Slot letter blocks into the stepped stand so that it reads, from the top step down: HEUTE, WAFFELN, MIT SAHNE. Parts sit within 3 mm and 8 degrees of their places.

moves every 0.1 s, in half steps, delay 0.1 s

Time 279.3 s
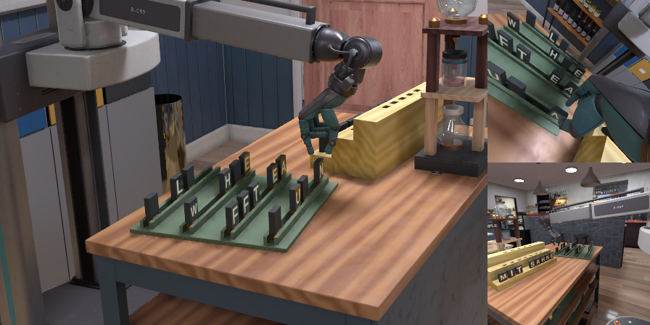C519 R534638674507599488408510538010t515527621i515568623m506536587r492531578l482532570e538583687

R501534498i500496500
R500524500t500504500i500498500
R498512499i500497500
Rt500503500i501496499
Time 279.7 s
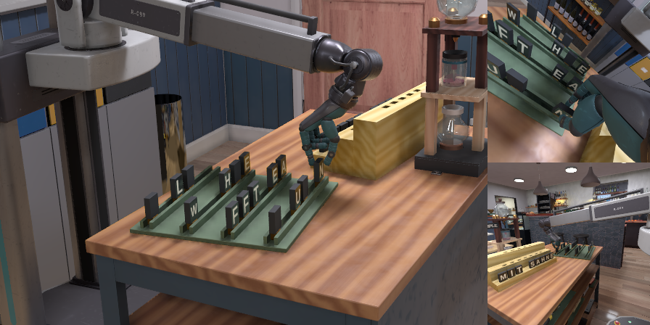C519 R534644674506599488408510537004t515532621i515565623m506536587r492531578l482532570e538587687

R500502500t500503500i501495499
Rt500503501i500498500
Rt499503501i499503501
Rt500501499i499505500
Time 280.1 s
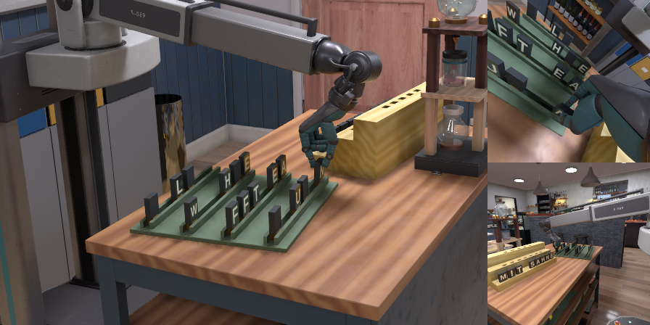C519 R534644674507599488408510537000t515535622i516562622m506536587r492531578l482532570e538587687

Rt501510497i501494499m500499497r500499497l501500498
Rt502515494i502486497m500498496r500499496l501499496
Rt501515494i502485496m500498496r500499496l502499496
Rt501515494i502486496m500498496r500499496l502499496
